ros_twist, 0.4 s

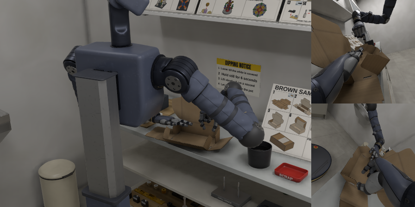R 412 -179 111, 5 2 -100, 1 100 2, 17, tips 15 24 124, 15 70 125, 6 44 74, -10 40 66, -22 39 60. L 443 19 12, -27 -57 -77, -18 82 -54, 28, tips 56 -103 75, 26 -140 102, 4 -153 102, -18 -145 97, -40 -122 87. Base. Camera -1136 -871 878, 79 49 -36, 51 -86 -4

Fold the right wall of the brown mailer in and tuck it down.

right_twist: {linear: {x: -0.002, y: 0.000, z: -0.104}, angular: {x: 0.00, y: 0.00, z: 0.00}}
right_gripper: {position: 0.017}
right_thumb: {thumb_x: 0.000, thumb_y: 0.000, thumb_z: 0.000}
right_index: {index_x: 0.000, index_y: 0.000, index_z: 0.000}
right_middle: {middle_x: 0.000, middle_y: 0.000, middle_z: 0.000}
right_ring: {ring_x: 0.000, ring_y: 0.000, ring_z: 0.000}
right_little: {little_x: 0.000, little_y: 0.000, little_z: 0.000}
left_twist: {linear: {x: 0.000, y: 0.000, z: 0.000}, angular: {x: 0.00, y: 0.00, z: 0.00}}
left_gripper: {position: 0.028}
left_thumb: {thumb_x: 0.000, thumb_y: 0.000, thumb_z: 0.000}
left_index: {index_x: 0.000, index_y: 0.000, index_z: 0.000}
left_middle: {middle_x: 0.000, middle_y: 0.000, middle_z: 0.000}
left_ring: {ring_x: 0.000, ring_y: 0.000, ring_z: 0.000}
left_little: {little_x: 0.000, little_y: -0.001, little_z: -0.003}
cmd_vel: {linear: {x: 0.000, y: 0.000}, angular: {z: 0.000}}
